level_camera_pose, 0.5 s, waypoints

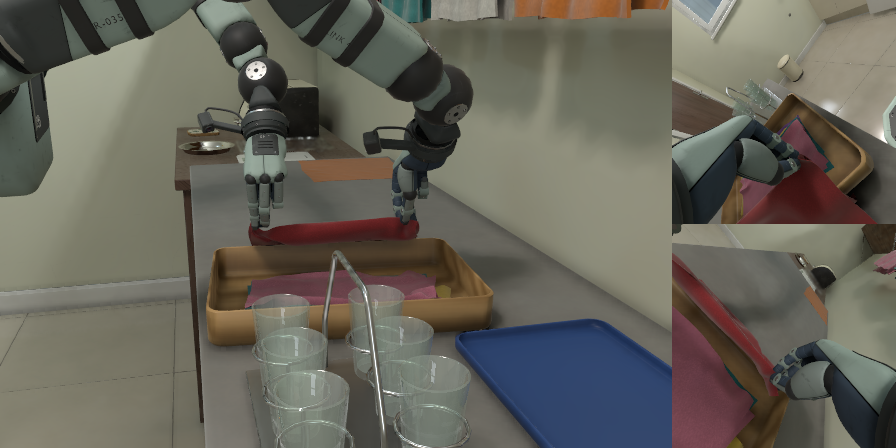R 99 251 845, 1 100 0, -14 0 99, 0, tips 17 41 102, 19 52 104, 5 39 104, -8 36 47. L -103 249 818, 0 100 -1, -13 1 99, 0, tips 12 -30 104, 18 -39 104, 5 -34 103, -8 -36 47. Base. Camera 342, 0 29 96, 100 0 0
R525563461501600500486500599000t500500500i500500500m500500500r500500500 L474562454500600499487501599000t500500500i500500500m500500500r500500500 B500500500

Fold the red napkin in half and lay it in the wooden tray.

R526567452501600500486500599000t497508496i500498500m500495498 L475567445t502488496i498507497m500502499r500501500
